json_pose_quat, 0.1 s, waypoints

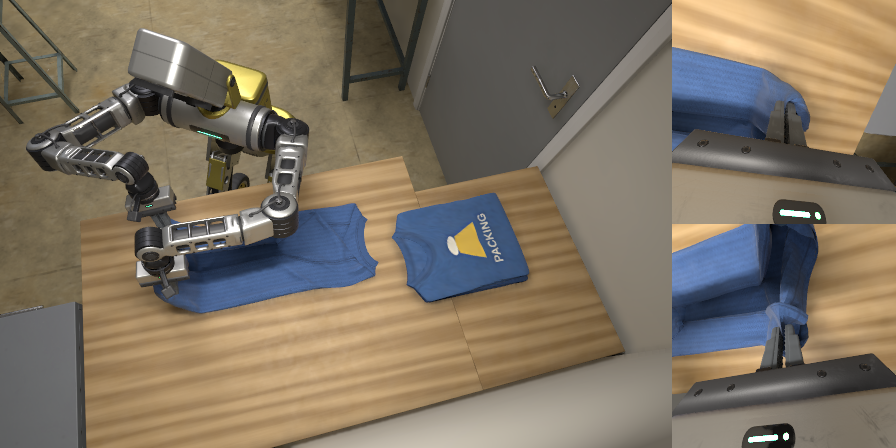R 390 -15 129, 29 24 -93, 54 -84 -6, 6. L 539 75 129, 25 4 -97, 51 -86 10, 3. Base. Camera 663 524 1223, -36 -9 -93, -31 95 3
{"right": {"position": [0.390, -0.015, 0.129], "rotation": [0.079, -0.944, -0.269, -0.175], "gripper": 0.006}, "left": {"position": [0.539, 0.075, 0.129], "rotation": [0.017, 0.955, 0.269, 0.127], "gripper": 0.003}, "base": [0.000, 0.000, 0.000]}

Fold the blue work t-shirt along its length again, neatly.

{"right": {"position": [0.375, 0.013, 0.157], "rotation": [0.071, -0.944, -0.270, -0.176], "gripper": 0.003}, "left": {"position": [0.522, 0.104, 0.157], "rotation": [0.027, 0.952, 0.270, 0.142]}}
